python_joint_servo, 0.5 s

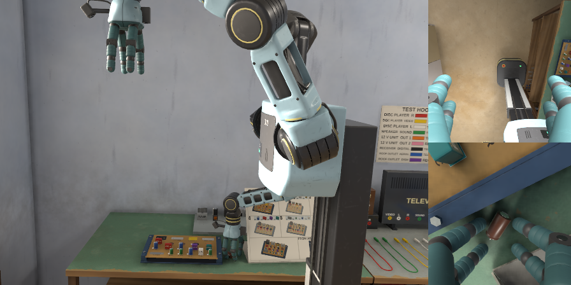R joints -42 4 24 107 20 -73 95, 151 -380 16, -4 2 -100, -47 -88 0, 30, tips 19 -23 131, 19 23 131, -19 23 131, -19 -23 131. L joints 155 14 -140 56 -28 110 -65, 461 181 729, 0 0 -100, 0 -100 0, 112, tips 19 66 131, 19 -66 131, -19 -66 131, -19 66 131. Torso joints 857. Base. Camera 308 956 702, -5 -98 -17, -100 4 3
right.servo_j([-0.735, 0.076, 0.418, 1.876, 0.354, -1.267, 1.661])
right.gripper.move(0.030)
right.move_thumb(0.019, -0.023, 0.131)
right.move_index(0.019, 0.023, 0.131)
right.move_middle(-0.019, 0.023, 0.131)
right.move_ring(-0.019, -0.023, 0.131)
left.servo_j([2.712, 0.244, -2.435, 0.979, -0.485, 1.926, -1.143])
left.gripper.move(0.112)
left.move_thumb(0.019, 0.066, 0.131)
left.move_index(0.019, -0.066, 0.131)
left.move_middle(-0.019, -0.066, 0.131)
left.move_ring(-0.019, 0.066, 0.131)
torso.move(0.857)
base.move(0.000, 0.000, 0.000)

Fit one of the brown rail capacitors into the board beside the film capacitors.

right.servo_j([-0.735, 0.075, 0.418, 1.876, 0.353, -1.266, 1.661])
right.gripper.move(0.012)
right.move_thumb(0.019, -0.013, 0.131)
right.move_index(0.019, 0.015, 0.131)
right.move_middle(-0.019, 0.015, 0.131)
right.move_ring(-0.019, -0.013, 0.131)
